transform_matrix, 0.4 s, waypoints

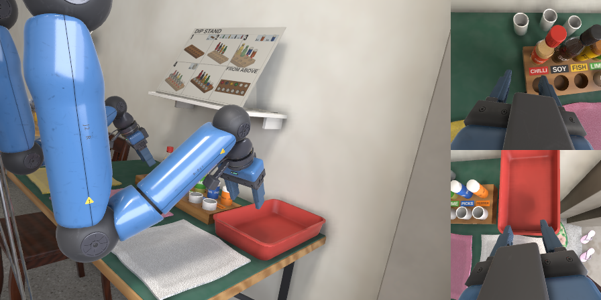R 499 -268 135, 56 10 -82, 17 -98 0, 59. L 573 251 87, 57 -15 -81, -26 -97 0, 59. Base. Camera -108 -700 384, 74 64 -19, 67 -73 15
right matrix: 0.807 0.174 0.564 0.499 0.140 -0.985 0.103 -0.268 0.574 -0.004 -0.819 0.135; gripper: 0.059
left matrix: 0.781 -0.256 0.569 0.573 -0.205 -0.967 -0.154 0.251 0.589 0.004 -0.808 0.087; gripper: 0.059
base: 0.000 0.000 0.000

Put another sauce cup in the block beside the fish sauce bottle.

right matrix: 0.807 0.174 0.564 0.500 0.140 -0.985 0.102 -0.268 0.573 -0.004 -0.819 0.135
left matrix: 0.740 -0.392 0.546 0.615 -0.319 -0.920 -0.228 0.300 0.592 -0.006 -0.806 0.080
